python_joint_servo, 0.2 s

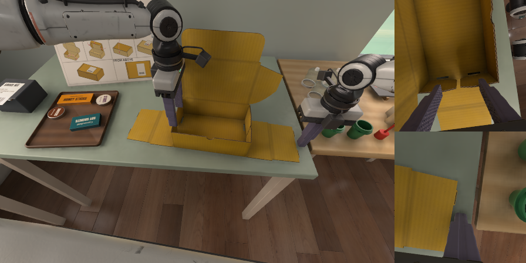R joints 104 43 -125 88 102 -66 38, 506 -281 12, 0 0 -100, 3 -100 0, 0. L joints 99 28 -103 87 98 -82 -33, 505 132 87, 0 0 -100, -100 1 0, 71. Torso joints 302. Base. Head 8 53. Camera 141 11 483, 60 9 -79, 15 -99 0
right.servo_j([1.807, 0.750, -2.175, 1.540, 1.772, -1.146, 0.666])
right.gripper.move(0.000)
left.servo_j([1.726, 0.494, -1.799, 1.521, 1.716, -1.427, -0.579])
left.gripper.move(0.071)
torso.move(0.302)
base.move(0.000, 0.000, 0.000)
head.move(0.148, 0.919)

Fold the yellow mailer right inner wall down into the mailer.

right.servo_j([1.802, 0.744, -2.175, 1.534, 1.774, -1.144, 0.663])
left.servo_j([1.707, 0.497, -1.813, 1.531, 1.698, -1.404, -0.571])
left.gripper.move(0.072)
torso.move(0.301)
head.move(0.147, 0.919)
